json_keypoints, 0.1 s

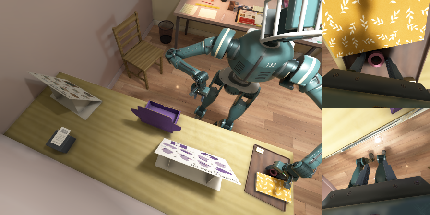R 297 -190 130, 1 15 -99, -1 -99 -15, 39. L 465 422 16, 1 0 -100, -21 -98 0, 58. Base. Camera 866 -125 1007, -38 -25 -89, -53 85 -2
{"right": {"points": [296.1, -208.5, 248.2, 297.6, -161.2, 134.1, 297.0, -219.6, 125.2]}, "left": {"points": [464.2, 421.8, 136.1, 456.6, 383.4, 16.1, 473.0, 459.9, 16.0]}, "base": [0.0, 0.0, 0.000]}

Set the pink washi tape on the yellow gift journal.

{"left": {"points": [464.2, 421.8, 136.1, 457.2, 385.7, 16.1, 472.5, 457.4, 16.0]}}
